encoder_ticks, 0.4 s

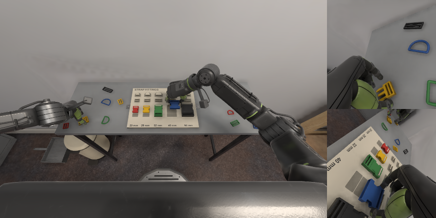R joints 44 31 -51 99 69 -70 -46, 468 -52 49, 21 0 -98, -1 100 0, 27, tips 15 17 124, 15 74 125, 7 44 63, -10 41 57, -22 41 52. L joints 98 80 -131 128 29 -65 102, 385 375 36, 0 -1 -100, -85 -52 1, 29, tips 15 -17 124, 15 -77 125, 6 -44 74, -10 -41 66, -22 -39 60. Torso joints 413. Base. Head 0 57. Camera 92 2 568, 54 0 -84, 0 -100 0
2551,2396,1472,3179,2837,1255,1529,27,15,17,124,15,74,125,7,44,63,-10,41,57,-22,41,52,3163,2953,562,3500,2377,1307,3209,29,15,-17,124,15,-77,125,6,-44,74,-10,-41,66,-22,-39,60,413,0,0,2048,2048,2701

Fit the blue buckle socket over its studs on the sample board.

2545,2382,1461,3195,2811,1259,1563,12,17,38,120,18,53,120,7,45,62,-10,43,56,-21,41,51,3163,2953,563,3500,2378,1306,3211,28,15,-17,124,15,-77,125,6,-44,74,-10,-41,66,-21,-39,59,413,0,0,2048,2048,2701
